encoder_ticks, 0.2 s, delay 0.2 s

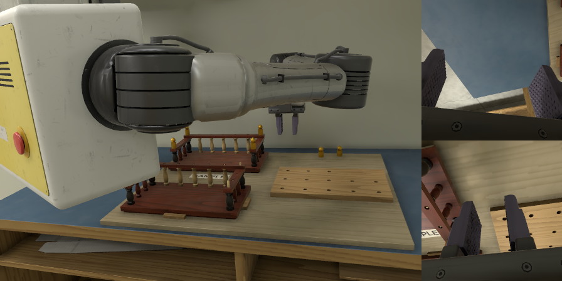R joints 84 13 -85 73 84 -92 29, 600 -23 113, -1 0 -100, 50 -86 -1, 30. L joints 153 85 -127 129 110 -106 46, 321 404 292, 0 0 -100, 0 -100 0, 94. Torso joints 262. Base. Camera -240 -649 379, 64 72 -26, 73 -67 -8
3000,2195,1079,2876,3001,1004,2382,30,3784,3011,602,3519,3304,840,2569,94,262,0,0,2048

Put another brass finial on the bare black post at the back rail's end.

2991,2120,1086,2576,2980,1039,2157,30,3784,3012,602,3519,3304,839,2568,94,262,0,0,2048
